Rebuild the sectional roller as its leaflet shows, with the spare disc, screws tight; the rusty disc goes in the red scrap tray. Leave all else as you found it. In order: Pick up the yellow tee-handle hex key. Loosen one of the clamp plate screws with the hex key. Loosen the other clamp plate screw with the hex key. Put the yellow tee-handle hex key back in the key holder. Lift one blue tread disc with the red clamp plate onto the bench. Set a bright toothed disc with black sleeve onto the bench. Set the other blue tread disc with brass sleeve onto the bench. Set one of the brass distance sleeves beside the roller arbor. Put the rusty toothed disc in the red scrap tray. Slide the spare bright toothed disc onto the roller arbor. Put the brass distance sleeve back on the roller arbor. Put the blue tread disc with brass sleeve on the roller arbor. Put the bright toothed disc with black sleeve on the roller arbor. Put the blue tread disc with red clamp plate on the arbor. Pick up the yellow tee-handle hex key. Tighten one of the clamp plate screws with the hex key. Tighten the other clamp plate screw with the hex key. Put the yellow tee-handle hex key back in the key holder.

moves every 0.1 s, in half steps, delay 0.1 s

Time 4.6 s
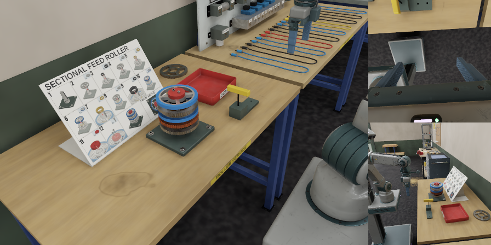C536 R590603486500600500562500579110e634543409

hold
B501500497
B503500488
B505500475
B507500462
R503500501 B510500452
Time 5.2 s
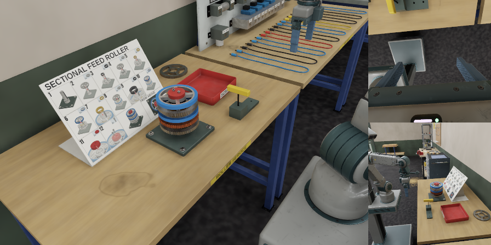C536 R596603487500600500566500575110e635543409

B512499443
B513499435
B515499429
B516499425
R500500500 B516499422
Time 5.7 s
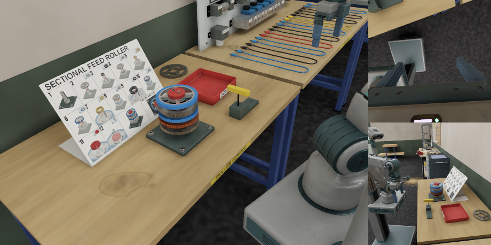C536 R620603492500600500583500556110e638543406

B516499422
B516499423
B515499427
B514499432
R500500500 B513499440
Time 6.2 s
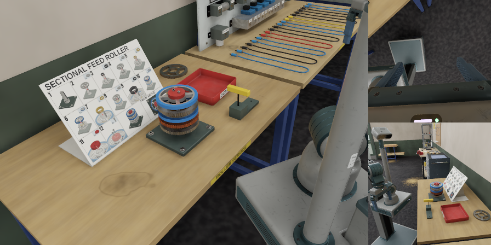C536 R647603489500600500595500531110e641543401

B511499448
B509499459
B506499470
R498500501 B504500483
B502500493
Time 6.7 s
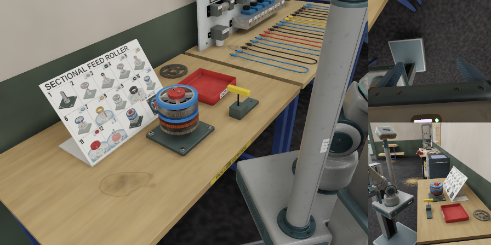C536 R660603485500600500598500517110e642543399

R498500501
B500500499
B500500497
B501500494
B502500492
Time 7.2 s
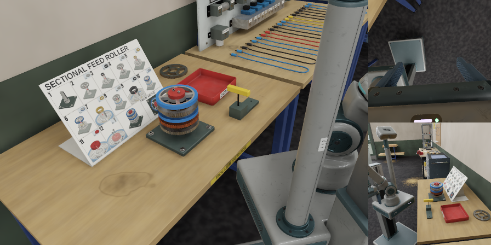C536 R661603485500600500599500516110e642543399

B502500491
B502500490
B502500488
B502500487
B503500487
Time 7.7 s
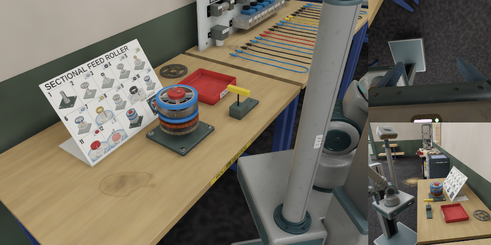C536 R664603483500600500599500512110e642543398

B503500486
B503500485
B503500484
B504500483
B504500483
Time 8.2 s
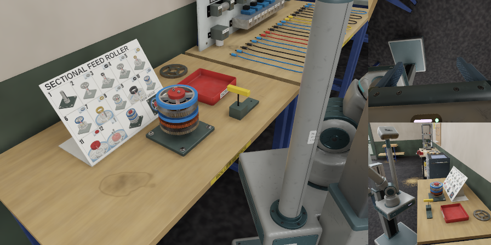C536 R669603481500600500600500507110e642543397

B504500483
B504500483
B504500482
B503500482
B503500482
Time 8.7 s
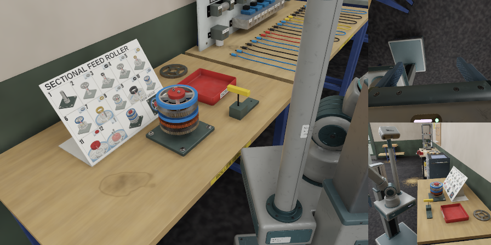C536 R675603478500600500600500500110e642543396

B504500483
B504500483
B503500484
B503500485
B503500485
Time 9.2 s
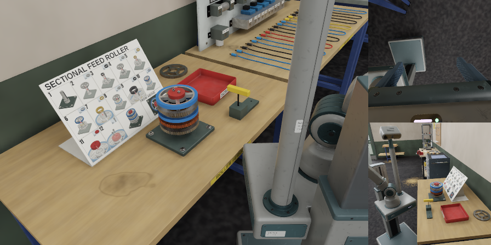C536 R680603474500600500600500494110e642543395

B503500486
B503500487
B503500489
B502500490
B502500491
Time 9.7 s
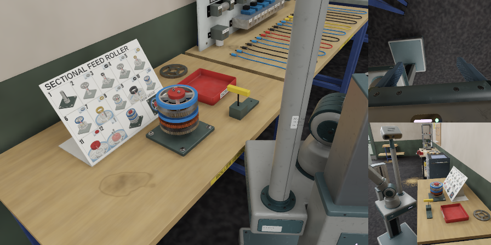C536 R684603472500600500599500489110e642543394

B501500492
B501500493
B501500495
B501500497
hold
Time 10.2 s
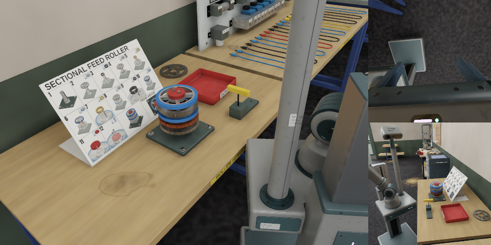C536 R685603470500600500599500487110e642543394

hold
hold
hold
hold
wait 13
R476498503500502500500
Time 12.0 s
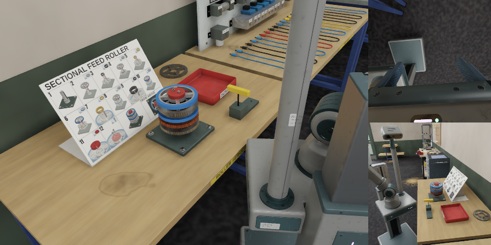C536 R685603470500600500599500487110e642543394

R448498507500506500500
R416508509500510500500
R400520513498512501500
R392526513498512501500e454482493
R391526514500512500500e461488491
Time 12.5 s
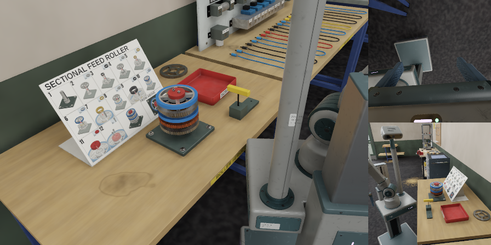C536 R663606474500600500598499478110e630538393

R392526513501512502500e467490492
R391526514501512502500e473490498
R391526514501514502500e477492500
R391526511500514500500e480492505
R392524513500512500500e481492512
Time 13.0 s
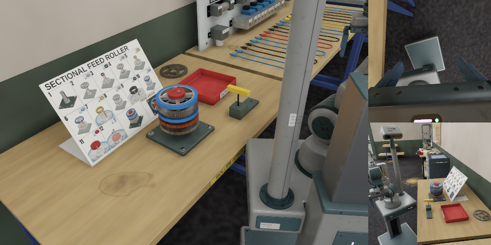C536 R631614478501600500594499465110e622535393

R391524514499512503500e481492519
R391526514499512503500e480490524
R392526515501512502500
R391524514501512502500
R391524514501512502500
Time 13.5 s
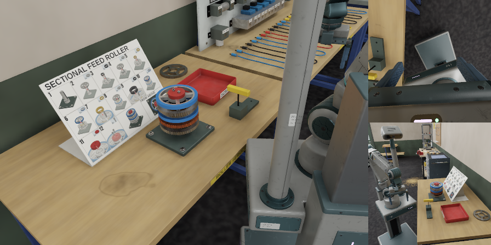C536 R604621482500600500590499456110e615532400

R391524514501512502500
R391526514501512502500
R389526515501512502500
R390524516501512502500
R390524516501512502500
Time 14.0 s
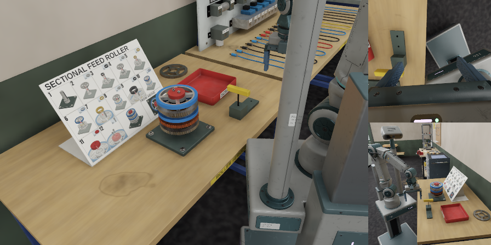C536 R575628486500600500584500446110e602529413

R392524515501512502500
R391524514501512502500
R394524514501512502500
R414526513501510502500
R440526509501506502500
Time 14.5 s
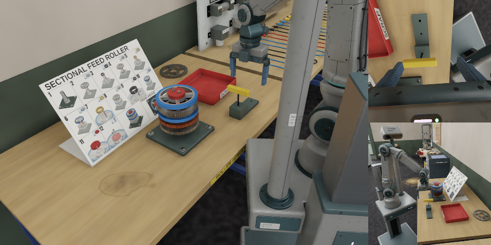C536 R548635490501600500577499436110e586531426

R470514505501502502500
hold
R498498501
hold
hold
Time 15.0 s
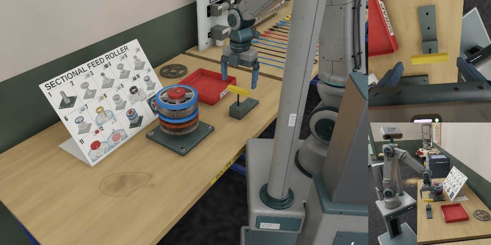C536 R544637491500600500577500436110e583531428

hold
R503508501
R503516501500498500500
R503530501
R502540499
R500546500e470508516
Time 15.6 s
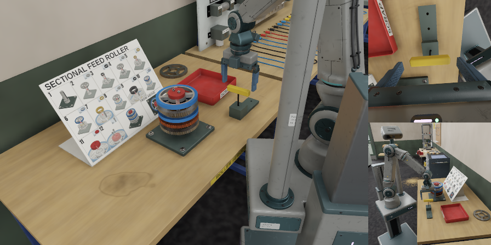C536 R544643491500600500577500436110e581532430

R500544500
R500528500
R502512499
R500504500
hold
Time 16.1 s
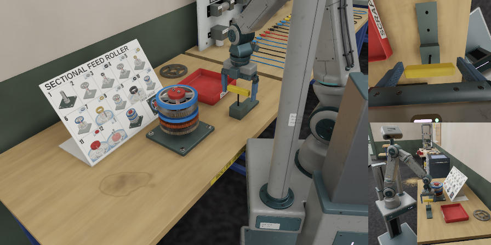C536 R544650491500600500577500436110e576533433

hold
R500498500500500500460
R500498500500500500460
R500500500500500500460
R500500500500500500490
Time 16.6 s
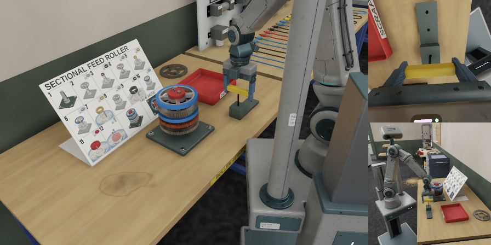C536 R544650491500600500577500436089e576533433

R500500500500500500490
R500500500500500500490
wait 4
R500478500
R501454502
R501440502
R500438500
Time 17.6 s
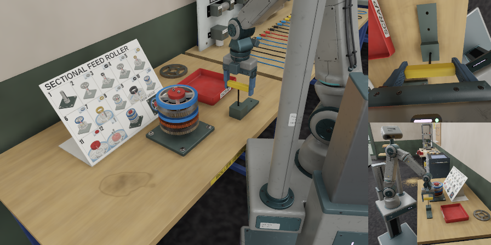C536 R544642491500600500577500436089e581532429

R499436498
R496436498
R487440494500504500500
R477442489500508500500
R461442482500510500500
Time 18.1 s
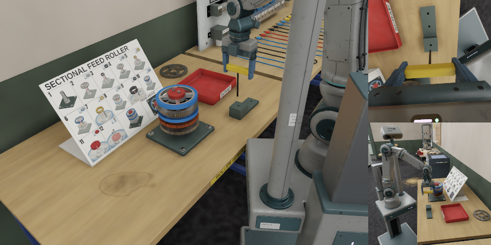C536 R541625490500600501575501434089e587530423

R448442473499514498500
R431442465499520498500
R418444459500524500500
R412448456500526500500
R412452456498526501500
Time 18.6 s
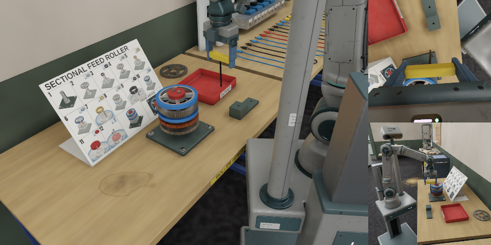C536 R522609480501600500561500421089e585530422

R412454456498526501500
R412454456501526502500
R409454455501526502500
R412460456500526500500
R431484465500520500500
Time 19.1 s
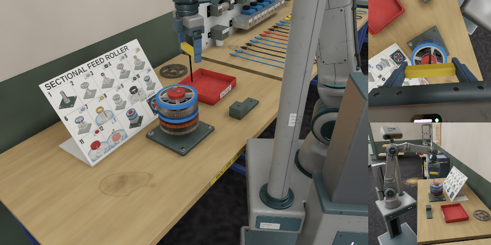C536 R497597469500600500540500408089e573533424

R452506476500514500500
R477510489
hold
hold
hold
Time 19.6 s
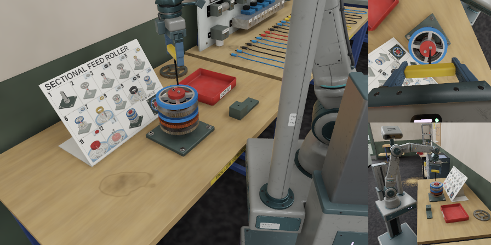C536 R491598466500600500534500406089e568534425

hold
hold
R502510499
R502522499
R501526497
R502522499
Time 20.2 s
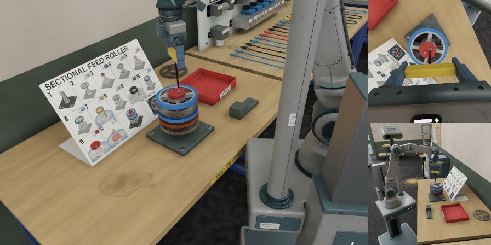C536 R491602465500600500534500406089e568534425

R502518499
R502516499
R500510500
hold
hold
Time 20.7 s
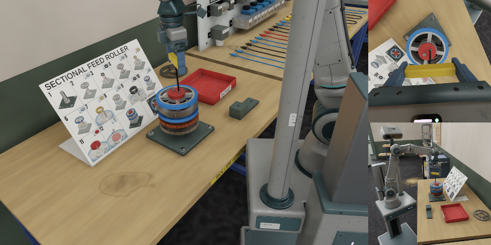C536 R491605465500600500534500406089e568534425

R500504500500458500500e497502495
R500504500500416500500
R499504498500396500500
R500504500499390498500
R499504498499388498500
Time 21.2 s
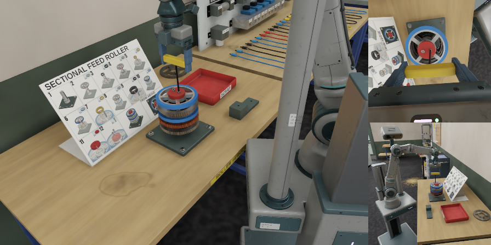C536 R491605465499600500587501451089e569534425

R499504498499388498500
R499504498500388500500
R502502499498388501500
R502504499500388500500
R501504497499388498500
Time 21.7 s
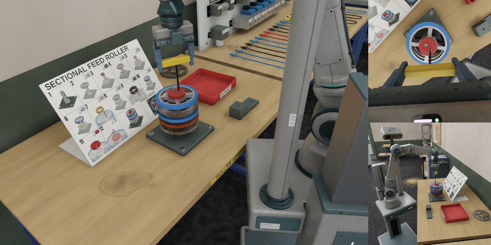C536 R491604465499600500586501550089e570534427

R501504497499388498500
R502502499499388498500
R503502498500388500500
R503502498500388500500
R503502501500388500500
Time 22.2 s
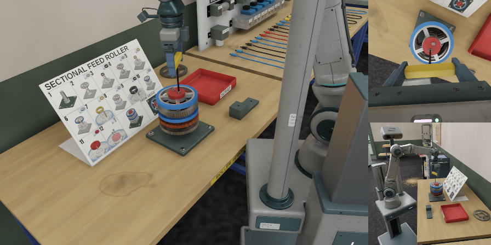C536 R491604464499600500500500600089e571534429

R503502501499388498500
R503502501500390500500e498500501
R503502501500390500500
R503502501500388500500
R503502501500388500500
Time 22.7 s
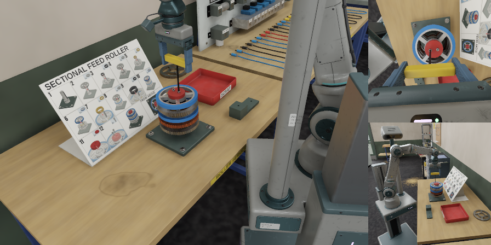C536 R491604464500600500413500550089e571534430

R503502501500390500500
R501502502500390500500
R502502503500388500500
R501502502500396500500
R501502502500436500500
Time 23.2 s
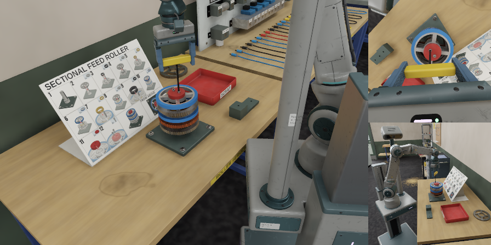C536 R491604465500600500412500452089e573534432

hold
hold
hold
R500490500
R500480500500508500500
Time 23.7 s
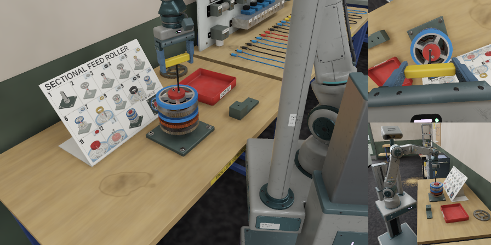C536 R491604465500600500417500444089e573534433

R502482499502546499500
R501494497502588499500
R499500498500606500500
R499500498500608500500
R500498500500610500500
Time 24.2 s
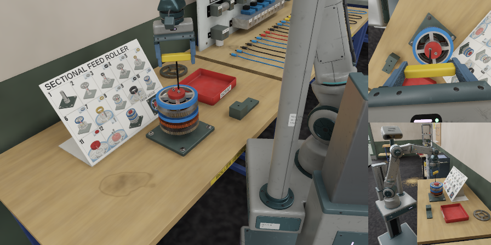C536 R491602465500600500401500515089e572534431

R499498498500610500500
R499500498500610500500
R499500498499610498500
R500500500499610498500
R498500501500610500500
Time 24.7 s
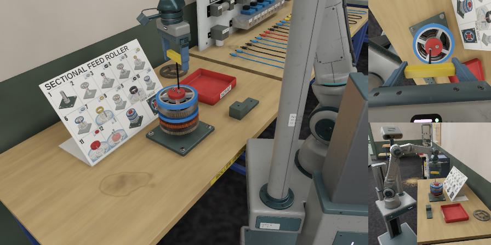C536 R491602464500600500463500593089e571534430

R498500501502612499500e494500487
R499500498502612499500
R497498499500610500500
R499498503500610500500
R499500503500610500500
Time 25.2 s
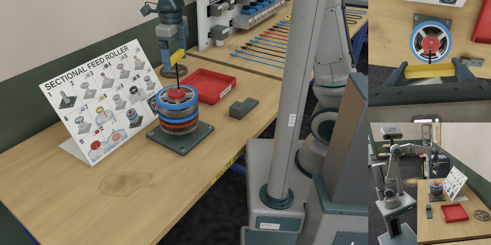C536 R491602465500600500562500578089e570534428

R500500500500610500500
R501500502500610500500
R501500502500610500500
R499500503500612500500
R501498502500612500500
